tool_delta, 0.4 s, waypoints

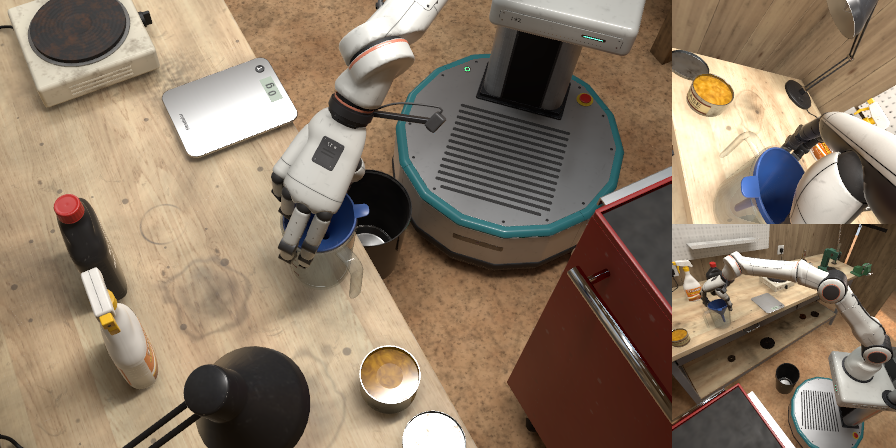R -30 1107 649, -13 99 6, -48 -1 -88, 114, tips 22 1 176, 33 137 178, 9 137 178, -14 57 93, -30 55 84. Camera 2148, -1 86 50, 100 1 0

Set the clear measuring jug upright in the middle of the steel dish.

R498500490500500500482t501520501i499488501m500489500r500500493l501501493
